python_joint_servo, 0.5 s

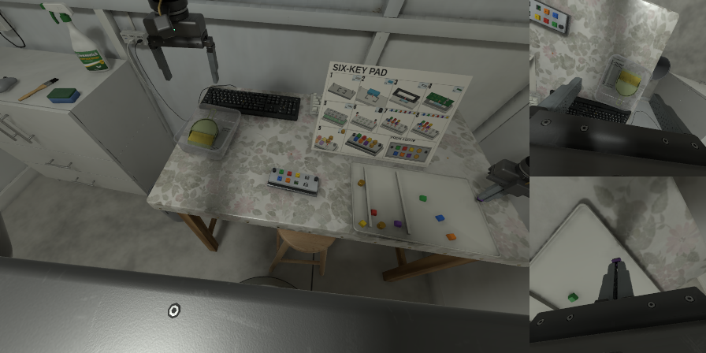R joints 101 65 -124 71 -68 12 -50, 478 -629 59, 1 0 -100, -54 -84 0, 3. L joints 129 18 -127 80 -75 40 145, 588 234 325, 0 0 -100, 0 100 0, 110. Torso joints 668. Base. Camera 121 6 602, 56 6 -83, 10 -100 0
right.servo_j([1.759, 1.132, -2.164, 1.241, -1.187, 0.206, -0.869])
right.gripper.move(0.003)
left.servo_j([2.249, 0.317, -2.210, 1.397, -1.308, 0.695, 2.532])
left.gripper.move(0.110)
torso.move(0.668)
base.move(0.000, 0.000, 0.000)

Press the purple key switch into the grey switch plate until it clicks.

right.servo_j([1.831, 1.119, -2.059, 1.596, -1.312, 0.106, -0.609])
right.gripper.move(0.000)
